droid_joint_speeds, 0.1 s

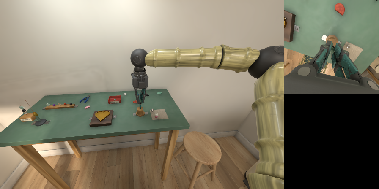R joints 121 37 75 109 115 86 -117, 657 -75 116, 0 0 -100, 9 -100 0, 13. Torso joints 418. Camera 139 -13 468, 84 -12 -53, -14 -99 0

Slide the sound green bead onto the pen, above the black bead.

[0.00, 0.01, 0.01, 0.00, 0.01, 0.00, 0.00, 0.74, 0.000]
